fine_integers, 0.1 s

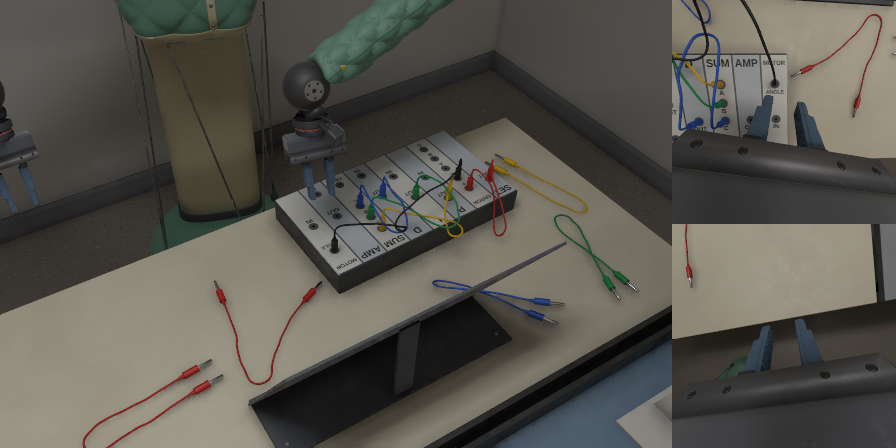R 684 -354 1034, 39 14 -91, 35 -94 0, 29. L 739 199 1007, 33 5 -94, 13 -99 -1, 29. Camera 1775 9 1938, -70 15 -70, 21 98 0
68391,-35423,103400,-29516,-5350,-6429,2944,73912,19917,100677,-30574,-1900,-5280,2862

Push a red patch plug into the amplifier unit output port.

68459,-35454,103343,-29505,-5359,-6418,2944,76839,18130,101987,-31251,252,-2500,2862
